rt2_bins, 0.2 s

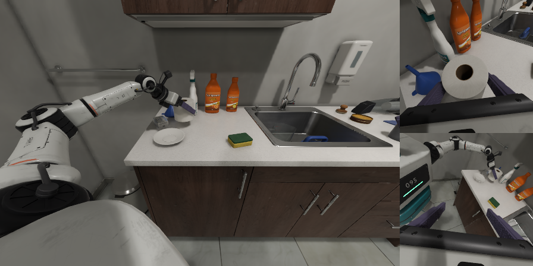R 374 -37 268, -5 76 -65, 95 24 21, 128. L 563 609 98, 78 8 -63, 10 -100 0, 102. Camera 134 64 360, 60 61 -52, 71 -70 0

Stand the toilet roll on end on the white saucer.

0 128 128 128 128 128 128 0 112 123 128 128 128 137 57
